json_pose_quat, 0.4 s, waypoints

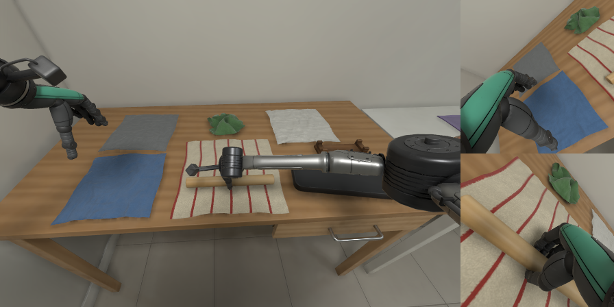R 513 4 877, 1 -9 -100, 99 10 0, 27, tips 16 22 124, 21 64 125, 5 65 125, -13 66 122, -26 62 109. L 439 319 1129, -1 0 -100, -100 0 1, 96, tips 15 12 123, 21 -106 124, 4 -106 125, -12 -107 122, -28 -104 102. Base. Head 0 40. Camera 108 0 1385, 73 0 -68, 0 -100 0
{"right": {"position": [0.513, 0.004, 0.877], "rotation": [0.031, 0.669, 0.742, -0.031], "gripper": 0.027, "thumb": [0.016, 0.022, 0.124], "index": [0.021, 0.064, 0.125], "middle": [0.005, 0.065, 0.125], "ring": [-0.013, 0.066, 0.122], "little": [-0.026, 0.062, 0.109]}, "left": {"position": [0.439, 0.319, 1.129], "rotation": [0.005, 0.707, -0.707, -0.003], "gripper": 0.096, "thumb": [0.015, 0.012, 0.123], "index": [0.021, -0.106, 0.124], "middle": [0.004, -0.106, 0.125], "ring": [-0.012, -0.107, 0.122], "little": [-0.028, -0.104, 0.102]}, "base": [0.000, 0.000, 0.000], "head": [0.000, 0.701]}

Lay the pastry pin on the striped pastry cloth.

{"right": {"position": [0.530, 0.005, 0.877], "rotation": [0.032, 0.669, 0.742, -0.030], "gripper": 0.013, "thumb": [0.015, 0.044, 0.118], "index": [0.020, 0.053, 0.122], "middle": [0.004, 0.058, 0.123], "ring": [-0.012, 0.064, 0.122], "little": [-0.027, 0.061, 0.109]}}
